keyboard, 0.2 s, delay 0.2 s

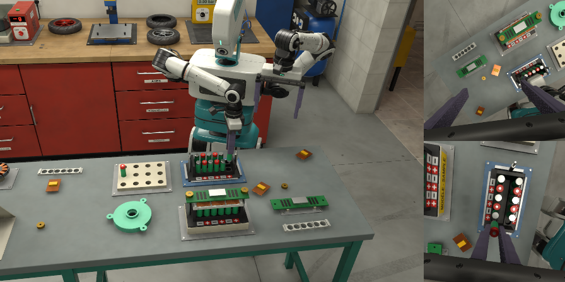R 112 954 1281, 0 100 0, -15 0 99, 20. L 252 700 1170, 0 100 0, -97 0 23, 128. Base. Camera 1094, 2 58 81, 100 -4 0

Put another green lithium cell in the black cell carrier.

R> f9 x8
